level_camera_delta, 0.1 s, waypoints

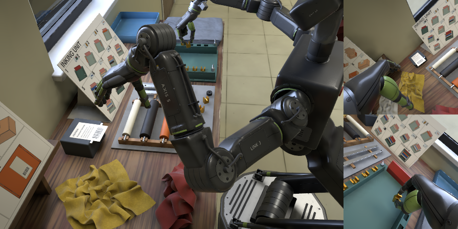R 37 717 1292, 13 98 -13, -98 11 -14, 8, tips 15 29 124, 16 58 126, 7 45 63, -10 42 56, -22 41 51. L -144 500 606, -1 100 0, 96 1 -29, 96, tips 15 12 123, 21 -106 124, 4 -106 125, -13 -107 122, -28 -104 102. Base. Camera 829, -3 67 74, 100 5 0

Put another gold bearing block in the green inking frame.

R519511562497518497492t502516495i503484494m500500500r500500500l501499500 L500500500500501500500 B500500500
